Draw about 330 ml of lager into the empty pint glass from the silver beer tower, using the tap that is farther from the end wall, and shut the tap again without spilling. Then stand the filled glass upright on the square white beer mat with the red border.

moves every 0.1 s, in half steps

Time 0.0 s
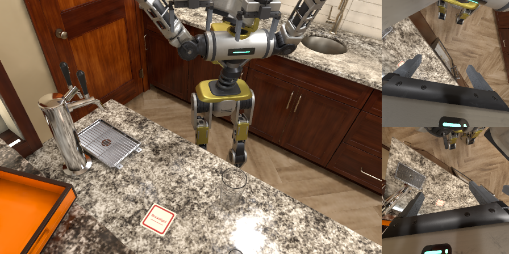C544 R508600475500600500599500516110e463580519 L563605473500600500599500516110e622571509

hold
hold
R499502496499502496500
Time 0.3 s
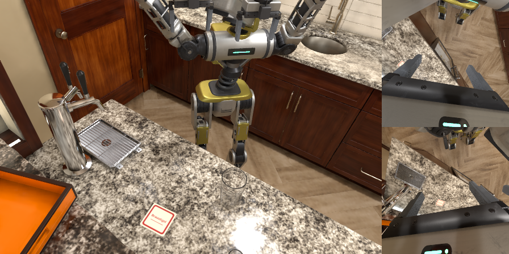C544 R508600475500600500599500516110e463580519 L563605473500600500599500516110e622571509

R500506492498506492500
R498508486496510489500e489508505
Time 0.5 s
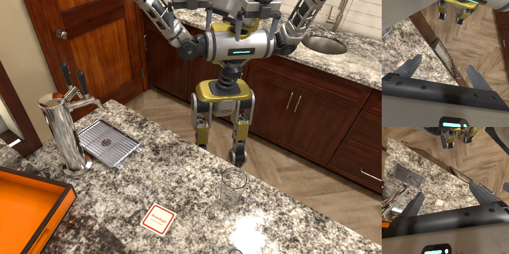C544 R508600474503600499599497514110e462580519 L563605473500600500599500516110e622571509

R497512478497512482500e486510509
R497514471495516478500e480516508
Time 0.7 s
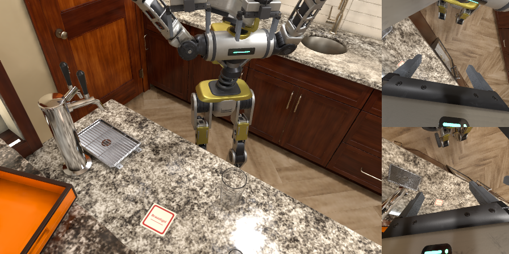C544 R508601472509600498599491509110e460581520 L563605473500600500599500516110e622571509

R496518466494520475500e475522508
R494520460492522469500e471526509
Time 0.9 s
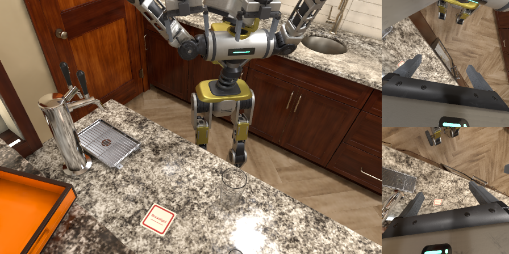C544 R507604467521598494598479500110e458584521 L563605473500600500599500516110e622571509

R494520454493526464500e468530510
R494520447494530460500e465536509
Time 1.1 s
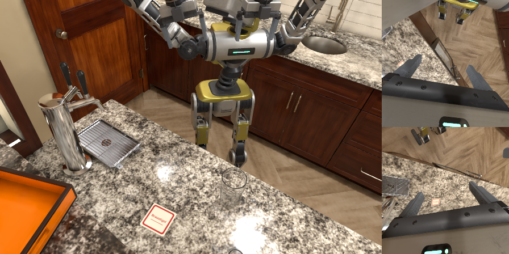C544 R506606462533594489594466491110e454587522 L563605473500600500599500516110e622571509

R492524442495532456500e463540507
R491526436495534451500e463546507
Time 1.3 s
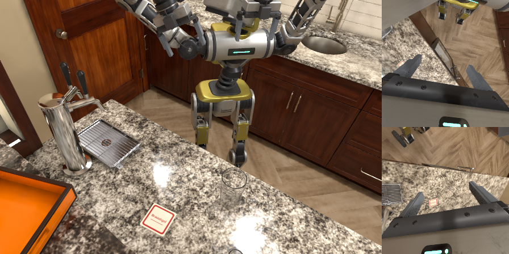C544 R506609455547586482584450481110e450591523 L563605473500600500599500516110e622571509

R489526432497536449500e462550505
R488526428499538448500e463554501
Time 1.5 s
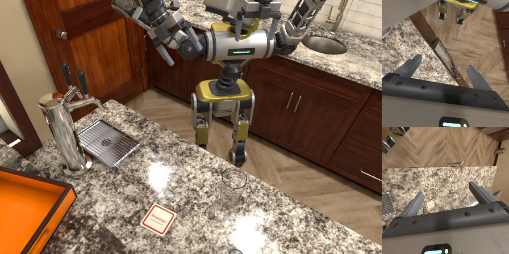C544 R504612448560576474570434471110e446596523 L563605473500600500599500516110e622572509

R489530424500538446500e463558497
R490534421503540443500e465562494
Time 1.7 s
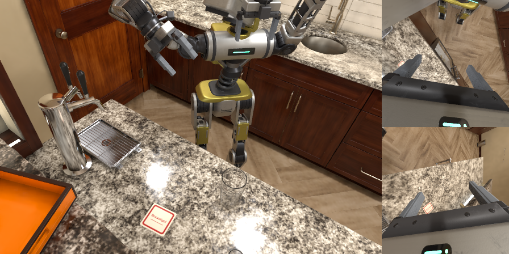C544 R503615439570562465550422462110e442603523 L563605473500600500599500516110e622571509

R490538421507540441500e468564491
R493542423509540441500e472566485
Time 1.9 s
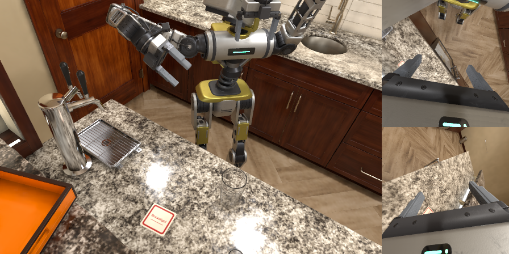C544 R502619431577547456525415453110e439610522 L563605473500600500599500516110e622571509

R497548423513538441500e475570480
R502554426516538443500e480570475
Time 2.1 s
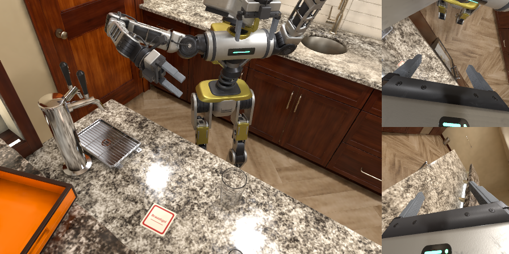C544 R502623425579536450505415448110e436617519 L563605473500600500599500516110e622571509

R508562431518536444500e485564473
R514566437521536447500e490564468
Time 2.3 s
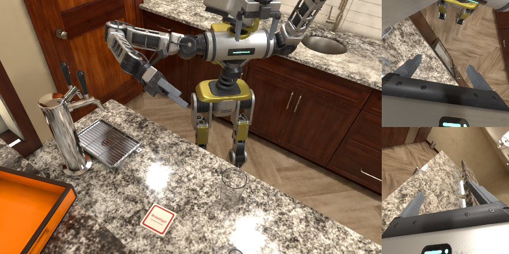C544 R503632415577520439475423442110e434625516 L563605473500600500599500516110e622572509

R520572444524534449500e495562462
R529576451525532452500e498554461
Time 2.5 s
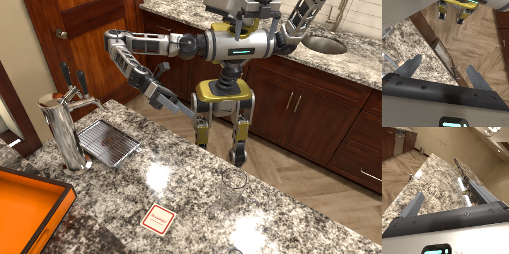C544 R506640410572512432454435440110e433632512 L563605473500600500599500516110e622571509

R536582460528530456500e503550457
R541582469530526461500
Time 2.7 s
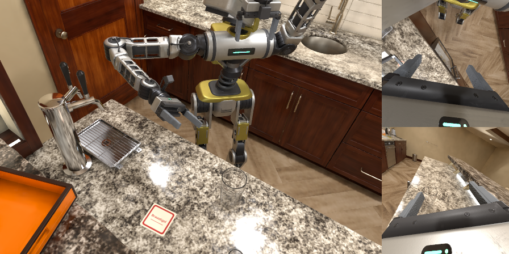C544 R509646406568509427441446439110e434637508 L563605473500600500599500516110e622572509

R542584479529524466500
R500500500500500500500
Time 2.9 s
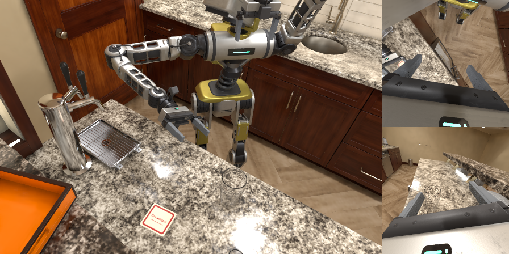C544 R515656404562509422430463439110e435643503 L563605473500600500599500516110e622572509

hold
hold
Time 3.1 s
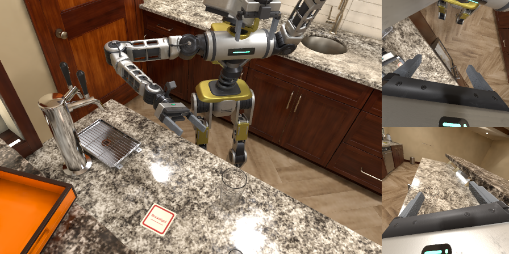C544 R512651405565508424435455439110e434640505 L563605473500600500599500516110e622571509

hold
hold
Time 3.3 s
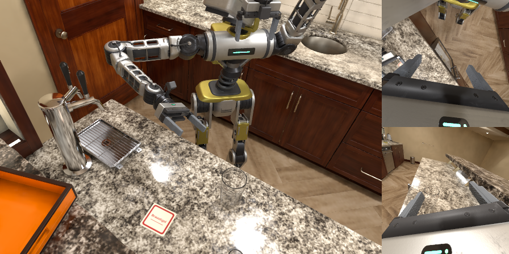C544 R512651405565508424435454439110e434640505 L563605473500600500599500516110e622572509

R500500500
R508512504503504497500
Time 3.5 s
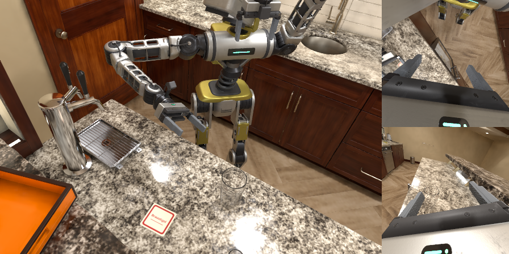C544 R512651405565508424435454439110e434640505 L563605473500600500599500516110e622572509

R516526504509506495500 L504500499
R526544504517510493500 L506500498
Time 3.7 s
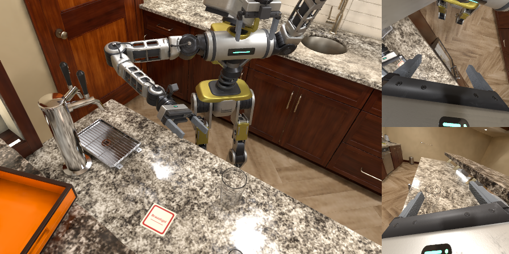C544 R514655405563510423432459439110e434641504 L563605473500600500599500516110e622572509

R536560508522516491500 L508500498
R543572512526520488500 L512500498
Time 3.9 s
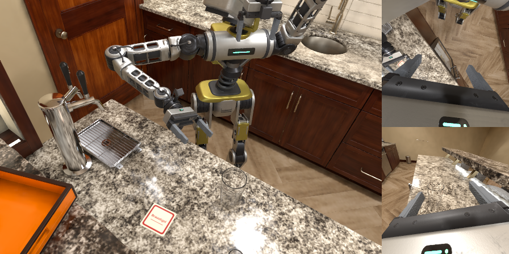C544 R519662406558515420427467441110e435644502 L564605473500600500599500516110e623572509

R543578512525522486500 L514500498
R543576510525522486500 L515500495
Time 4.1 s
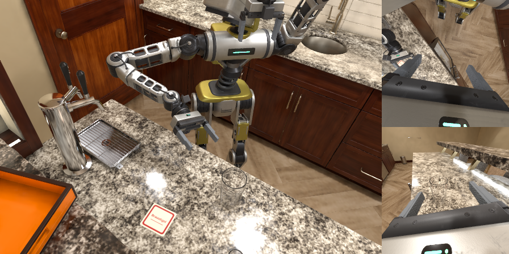C544 R523670408552519417420476444110e437649498 L566605472500600500599500516110e624572509

R543576510524522484500 L515500495
R545576503524522484500 L516500497
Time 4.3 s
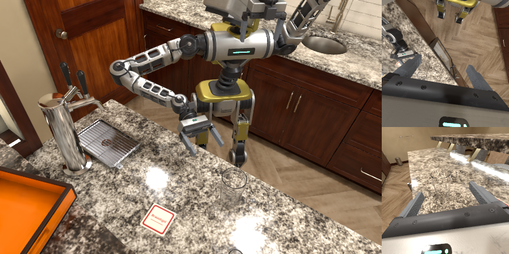C544 R527676408548523415416484448110e440656493 L567605472500600500599500516110e625572509

R550576491522520485500 L516500497
R548570473517518488500 L513500496
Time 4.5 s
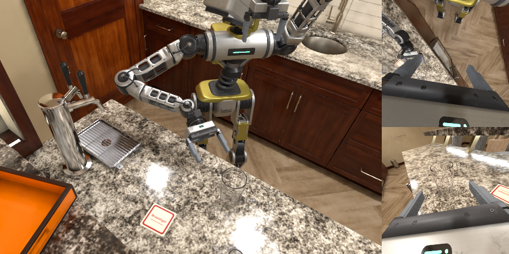C544 R533686407542528414411495455110e445664488 L569605472500600500599500516110e627572509

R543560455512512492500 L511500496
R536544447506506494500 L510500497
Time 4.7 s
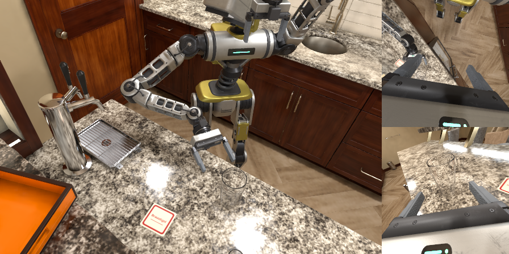C544 R537691403539530413409498458110e451671484 L570605471500600500599500516110e628572509

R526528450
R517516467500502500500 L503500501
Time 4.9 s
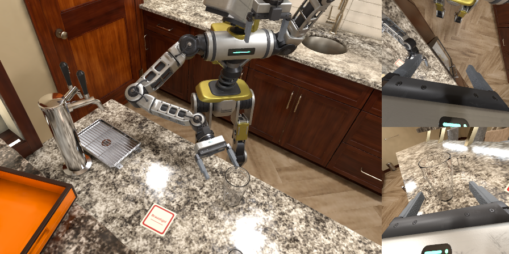C544 R540695396539531413409500459110e456674480 L571605471500600500599500516110e628572509

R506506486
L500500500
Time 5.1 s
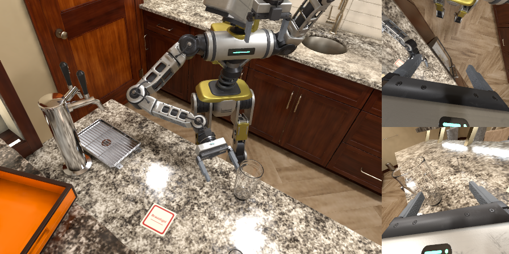C544 R541696396538531413408500460110e457675479 L571605471500600500599500516110e628572509

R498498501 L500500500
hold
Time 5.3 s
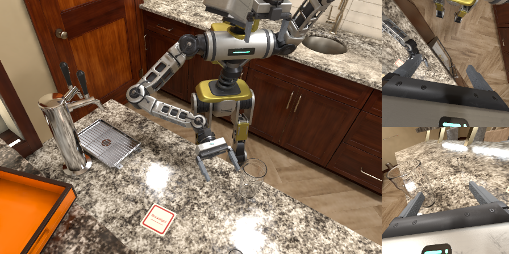C544 R541695396538531413409500460110e457675479 L571605471500600500599500516110e628572509

hold
R501500502
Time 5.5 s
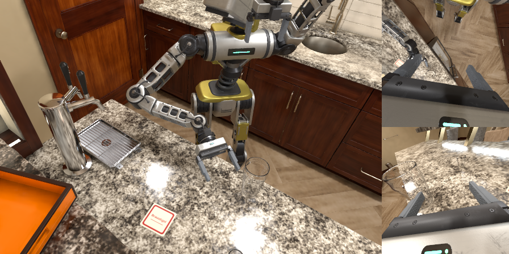C544 R541695396538531413409500460110e457675479 L571605471500600500599500516110e628572509

R505500515500496500500
R511500530500494500500
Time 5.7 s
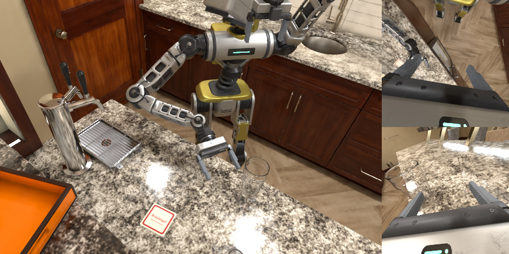C544 R541695397539531413409500459110e457675480 L571605471500600500599500516110e628572509

R527502540500490500500
R543502543500486500500
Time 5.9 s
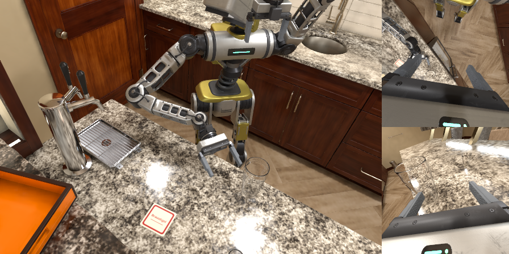C544 R544695401542531415410500456110e456676480 L571605471500600500599500516110e628572509

R557502537500484500500
R563502527500486500500
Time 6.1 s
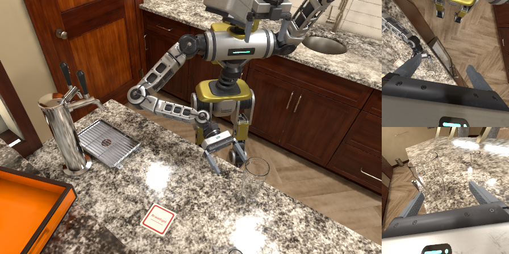C544 R551696406548531418414500449110e458677480 L571605471500600500599500516110e628572509

R556502518500488500500
R541502510500490500500
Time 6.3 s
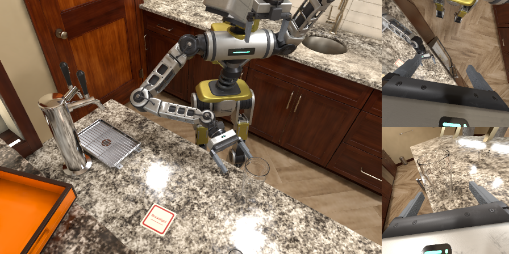C544 R557696408551531420416499446110e461678478 L571605471500600500599500516110e628572509

R523500506
hold
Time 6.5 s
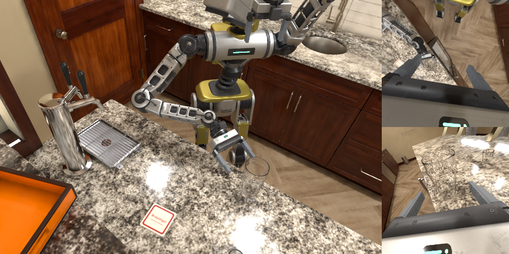C544 R559696408552531421417499445110e462679477 L571605471500600500599500516110e628572509

hold
hold
R507502487
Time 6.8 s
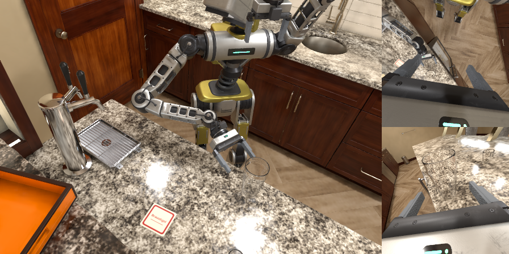C544 R559696408553531421417499445110e462679477 L571605471500600500599500516110e628572509

R517504474
R527506460
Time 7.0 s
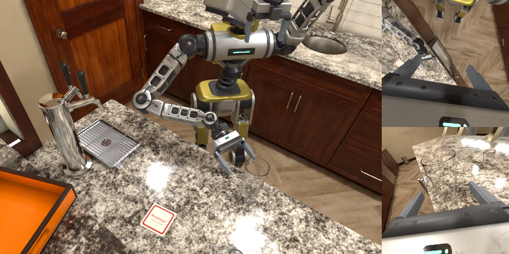C544 R561696406553531421417500445110e464679475 L571605471500600500599500516110e628572509

R533508452
R536510447
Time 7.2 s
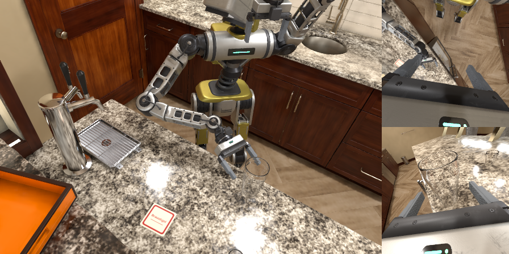C544 R564697400553531421417500445110e469680472 L571605471500600500599500516110e628572509

R537508449
R529506458
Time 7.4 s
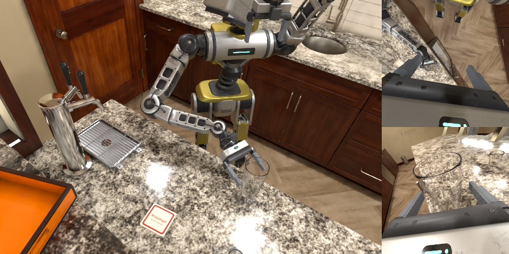C544 R568698395553531421417500445110e474680469 L571605471500600500599500516110e628572509

R520504471
R510502484
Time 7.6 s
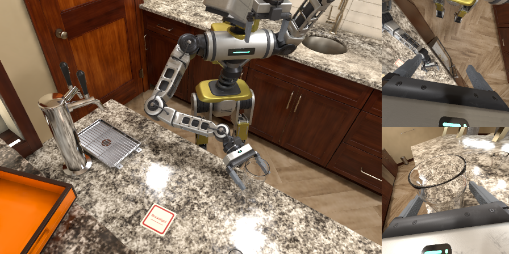C544 R570699391553531421417500445110e477680467 L571605471500600500599500516110e628572509

hold
hold
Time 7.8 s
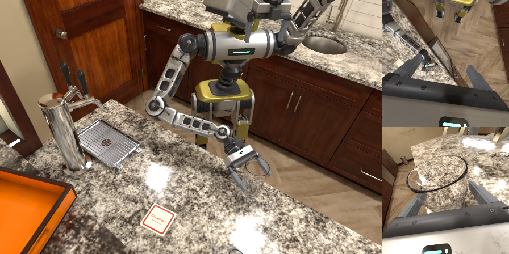C544 R571699390553531421417500445110e477680466 L571605471500600500599500516110e628572509

hold
R500500500500500500460
R500500500500500500460
